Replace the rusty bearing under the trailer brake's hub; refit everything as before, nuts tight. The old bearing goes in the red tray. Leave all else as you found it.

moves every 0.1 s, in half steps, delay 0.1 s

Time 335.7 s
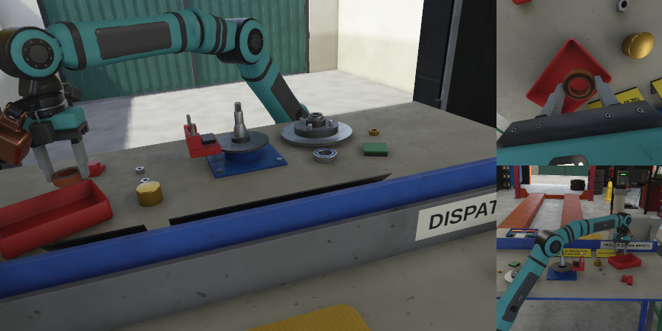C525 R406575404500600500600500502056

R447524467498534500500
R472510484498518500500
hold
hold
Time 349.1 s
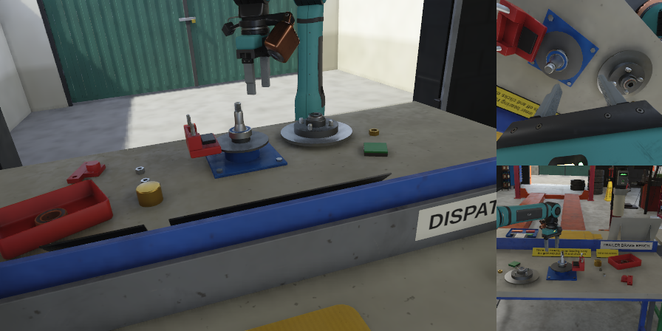C525 R506554471500600500543500590069

R603546561499444498497
R601548560499446498497
R598550560500446498500
R594550556500448498500
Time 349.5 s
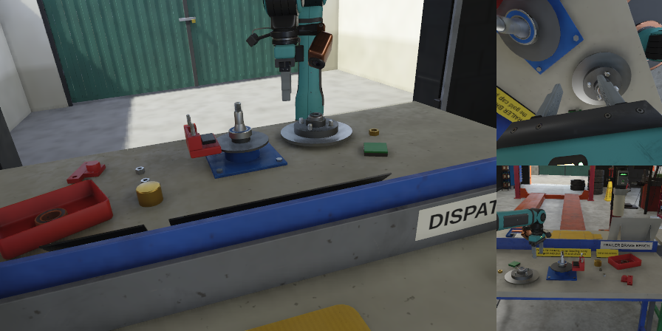C525 R526564483500600500506500600066

R587548551500452498500
R569542539500462498500
R548532529500474500500
R525520515500486498500
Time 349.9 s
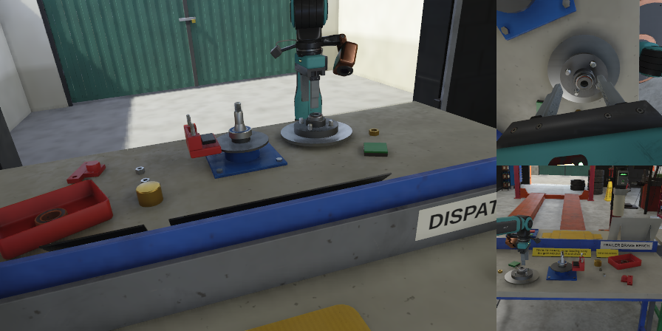C525 R539571490500600500480500598066

hold
R501500502501498498500
hold
hold
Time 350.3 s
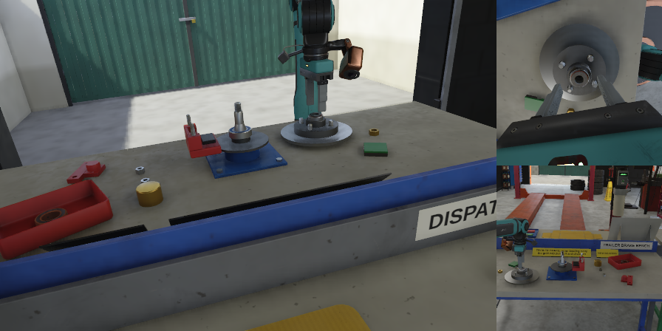C525 R542574492500600500474500597066

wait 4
R498498501
hold
hold
hold
R499510502
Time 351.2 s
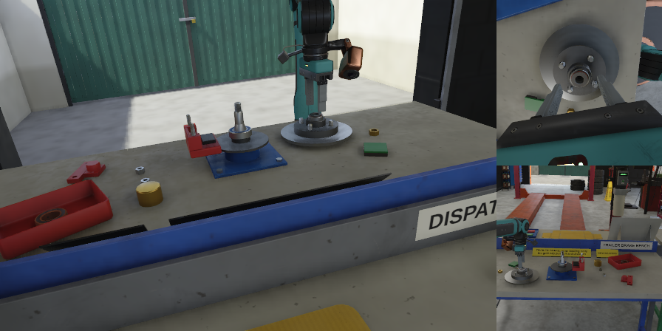C525 R542574492500600500474500597066

R499524502
R499544502
R499552502
R499550502
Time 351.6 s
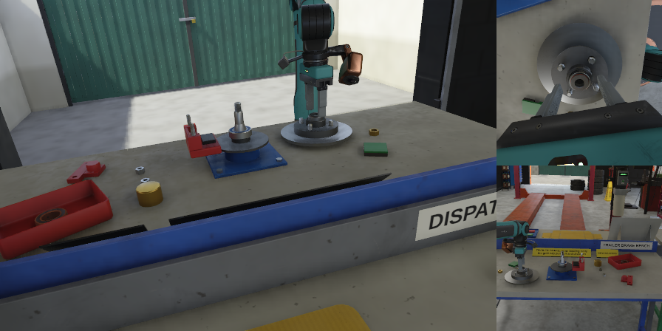C525 R542579492500600500474500597066

R499536502
R499520502
hold
hold
